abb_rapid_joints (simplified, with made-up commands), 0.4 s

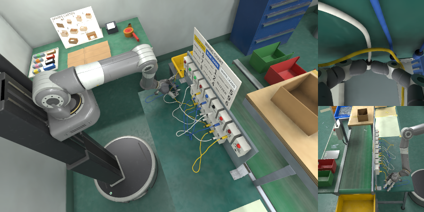R joints 4 91 27 92 46 -70 -93, 683 121 768, 73 -16 -66, 31 94 11, 5, tips 0 -19 158, 30 119 161, 0 10 160, -30 118 163. Torso joints 955. Base. Camera 286 -576 1781, 17 53 -83, 87 -48 -13
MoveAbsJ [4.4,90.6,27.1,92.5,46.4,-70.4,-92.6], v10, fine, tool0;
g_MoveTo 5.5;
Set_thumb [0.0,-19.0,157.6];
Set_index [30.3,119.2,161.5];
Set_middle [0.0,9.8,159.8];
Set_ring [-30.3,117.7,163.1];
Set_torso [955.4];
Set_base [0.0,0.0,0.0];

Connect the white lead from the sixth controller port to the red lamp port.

MoveAbsJ [5.8,85.2,28.7,99.6,49.1,-73.1,-92.2], v150, fine, tool0;
g_MoveTo 0.0;
Set_thumb [0.0,-12.0,154.7];
Set_index [30.3,109.6,168.6];
Set_middle [0.0,-1.4,154.0];
Set_ring [-30.3,114.0,165.9];
Set_torso [951.9];
Set_base [-0.1,0.0,0.0];
